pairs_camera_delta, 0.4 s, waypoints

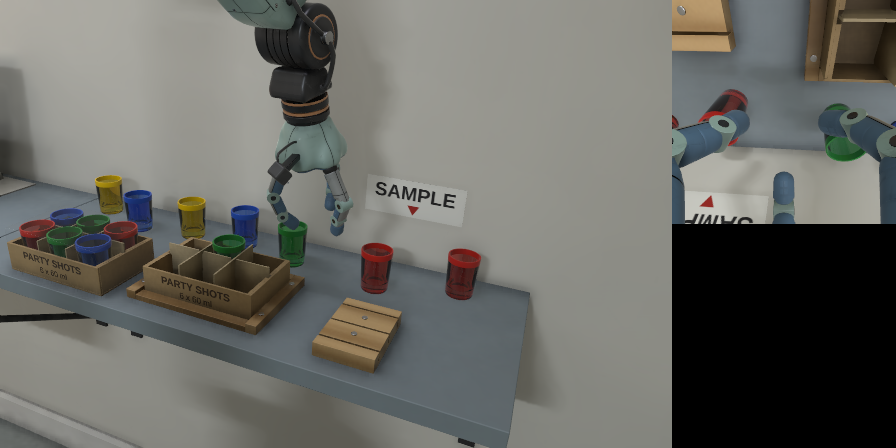R -23 -12 761, 9 83 55, -62 -38 69, 60, tips 0 -38 147, 33 19 147, -33 19 147. Base. Camera 405, 5 -92 -39

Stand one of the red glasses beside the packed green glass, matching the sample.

position x=+84 y=+11 z=+5 rotation rx=+2.2 ry=+0.9 rz=-1.8 thumb thumb_x=+0 thumb_y=+0 thumb_z=+0 index index_x=+0 index_y=+0 index_z=+0 middle middle_x=+0 middle_y=+0 middle_z=+0 | base forward=+0 left=+0 turn_left=+0.0
